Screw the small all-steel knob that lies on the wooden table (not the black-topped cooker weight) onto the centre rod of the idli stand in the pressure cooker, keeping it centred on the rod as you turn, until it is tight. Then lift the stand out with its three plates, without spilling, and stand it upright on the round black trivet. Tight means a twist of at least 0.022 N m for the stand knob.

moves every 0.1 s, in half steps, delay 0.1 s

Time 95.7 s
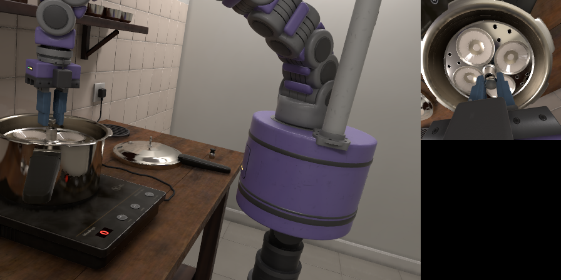C515 R421561440500600500429500430023e469467456

R502500504500606500500
R502500504500604500500e504518488
R502500504500604500500
R503500502500606500500
R502500504500606500500
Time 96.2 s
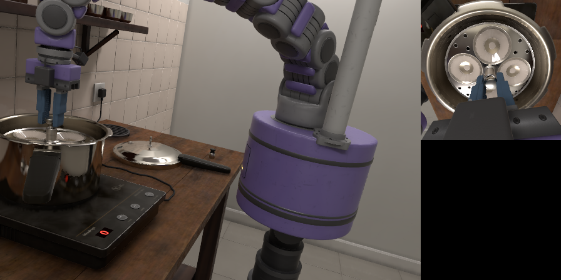C515 R421561440500600500402500520023e470468456

R502500504500606500500e510526483
R502500504500606500500
R502500504499606502500
R504500505499604502500e516538472
R505500504498604499500
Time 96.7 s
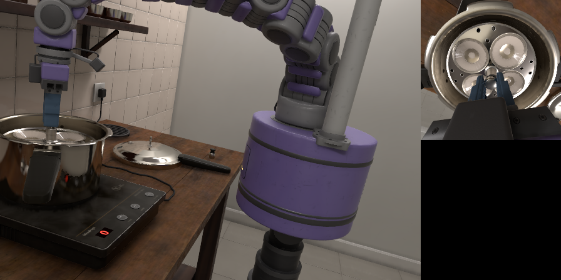C515 R420561440500600500463500593023e473473453

R503500502500606500500
R503500502500606500500e505532476
R505500504500604500500e499510494
R505500504500604500500e495502496
R505500504498604499500e498506499
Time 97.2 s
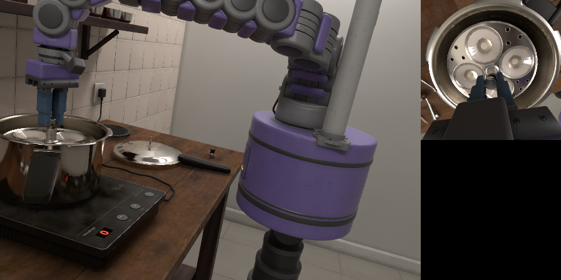C515 R420561440500600500557500582023e476480448

R505500504498604499500e496504499
R504500501500604500500e498504496
R504500501500606500500e497500498
R504500501497604500500e496502499
R505500504497604500500e500510497
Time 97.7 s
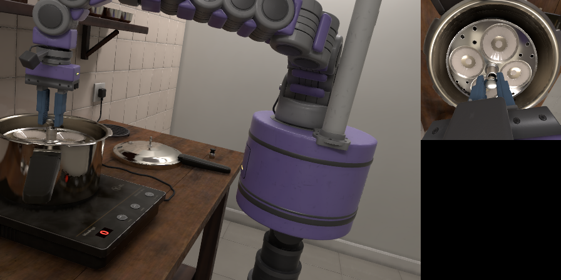C515 R420561440500600500600500497023e476480448

R505500504500604500500e499510494
R504500501500602500500e496504495
R504500501500582500500e499506494
R506500502500560500500
R506500502500532500500
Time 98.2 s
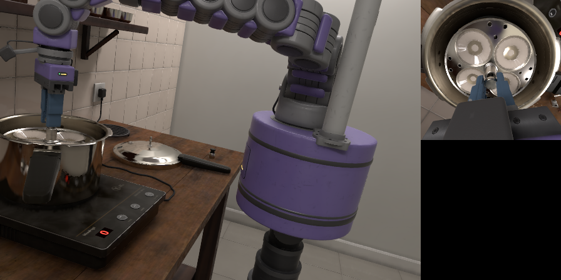C515 R420561440500600500563500422023e477480447

hold
R505500504
hold
R505500504500500500510
hold
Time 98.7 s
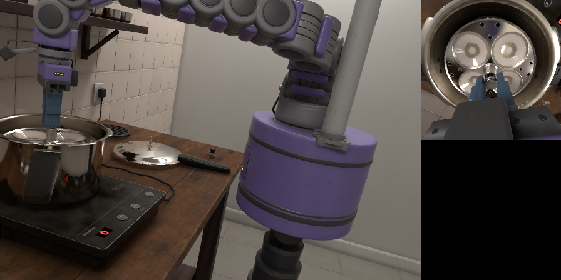C515 R420561440500600500555500417023e477482447

hold
hold
R503496502500496500500
R503494502500476500500
R503494502500452500500
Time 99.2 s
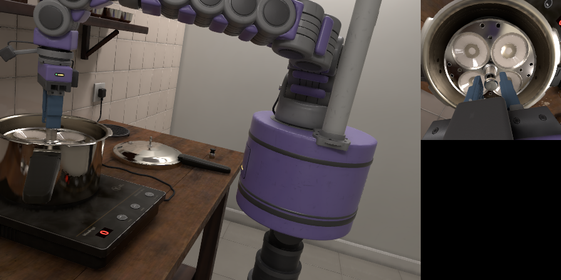C515 R421562440500600500558500418033e477482447

R503494502500426500500
R500494500499404502500
R500496503500394500500
R500494503500394500500
R503494502500392500500
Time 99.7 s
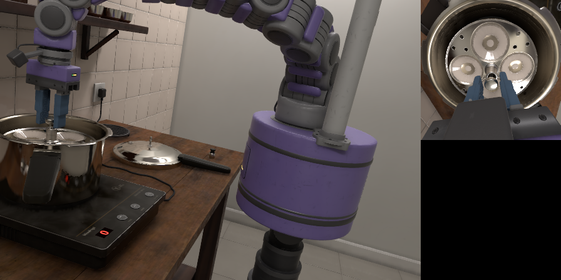C515 R420561440500600501599500486033e473474452

R506498502500392500500
R502496501499392502500
R502496501500392500500
R502494501500394500500
R502496501500394500500
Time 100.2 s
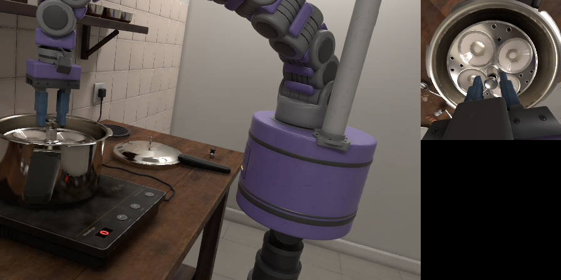C515 R420561441500600501564500577033e470468456

R503496500500392500500
R503496500500392500500
R502496501500392500500
R502496501500392500500
R503496502500392500500
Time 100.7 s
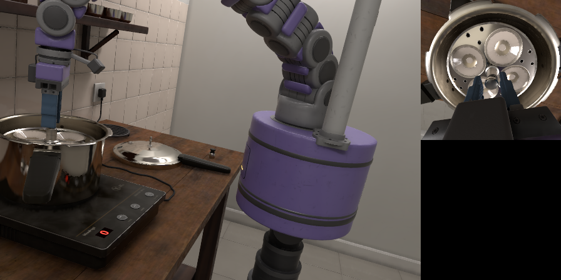C515 R421561441500600500469500595033e469466457

R502496501500392500500
R502496501500392500500
R502496501500392500500
R503496502500392500500
R503496502500392503500
